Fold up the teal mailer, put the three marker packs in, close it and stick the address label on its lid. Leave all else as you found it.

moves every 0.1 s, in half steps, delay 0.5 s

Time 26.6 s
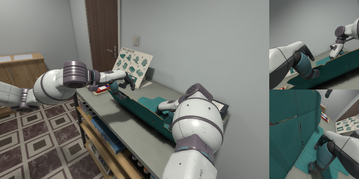C529 R544620381500600500426499568045t521515653i521607655m508554593e516570268 L493579381548585522438550440025t522473653i522409655m508446593e356603393

R420510472517500488500i499500500m500500501 L472568469e450520472
R425520480515500490500t500505500i500491500 L477566477e454518474
R440536488511500492500t501516499i502482499m500500497 L480564483e461514477
R457546492509500495500t500498500i500501500m500500501 L484556486e465510480
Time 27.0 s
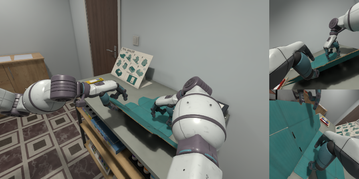C529 R537610378505600506424500565036t521522653i522601655m508554591e518571258 L484590373548585522438551440025t521473653i522409655m508446593e346608388

R477544495t500494500i500503500 L488554487e469508482
R492540497t499490500i499508500 L493554491e473508481
R500538498i500506500 L496554497e478508485
R500542500t500498500 L500548500e482506488
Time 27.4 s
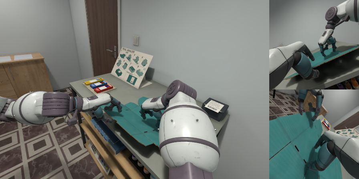C529 R522613374514598516424500565031t522523653i522595655m508554592e516579243 L479603368548585522438550439026t521474653i522409655m508446593e336611383

R502536500498500498500i500507500 L502530502t501497500
R502528502i500507501
Rt501498501i500508501 Lt502495499
Rt501497501i500509501
